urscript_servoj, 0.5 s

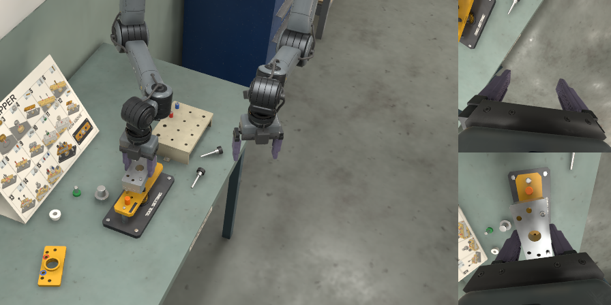R joints -2 6 -12 97 57 -97 -20, 394 -269 154, 0 0 -100, 42 91 0, 58. L joints 20 -8 -27 90 6 -111 22, 489 29 293, 0 0 -100, 0 100 0, 94. Torso joints 711. Base. Camera 1592 -303 1461, -68 16 -72, 14 99 8
servoj([-0.0283, 0.1087, -0.2170, 1.6892, 1.0008, -1.6887, -0.3457]) # right
rq_move(98) # right
servoj([0.3478, -0.1364, -0.4666, 1.5710, 0.1076, -1.9436, 0.3833]) # left
rq_move(0) # left
set_torso([0.711])
set_base([0.000, 0.000, 0.0000])

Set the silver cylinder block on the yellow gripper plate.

servoj([-0.0371, 0.0470, -0.1596, 1.6450, 1.0140, -1.6216, -0.3379]) # right
rq_move(125) # right
servoj([0.3483, -0.1365, -0.4669, 1.5701, 0.1076, -1.9427, 0.3834]) # left
set_base([0.000, 0.000, 0.0001])
